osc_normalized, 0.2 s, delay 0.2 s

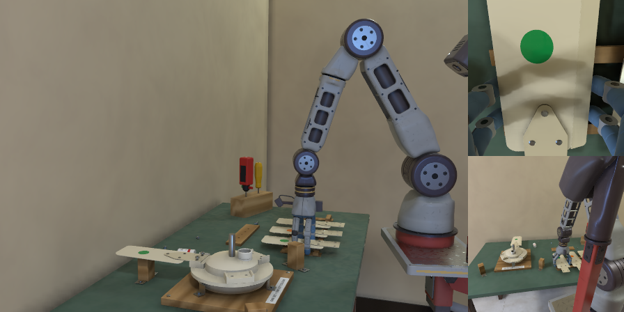R 648 4 820, 0 0 -100, -18 -98 0, 87, tips 18 -51 148, 18 52 147, -18 52 147, -18 -52 147. Base. Camera 702 1385 1264, 11 -99 -13, -99 -11 0

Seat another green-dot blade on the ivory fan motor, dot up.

[0.000, 0.000, 0.000, 0.000, 0.000, 0.000, -0.08, 0.000, 0.026, 0.002, 0.000, -0.009, 0.000, 0.000, 0.000, 0.000, 0.000, 0.018, 0.000, 0.000, 0.000, 0.000]
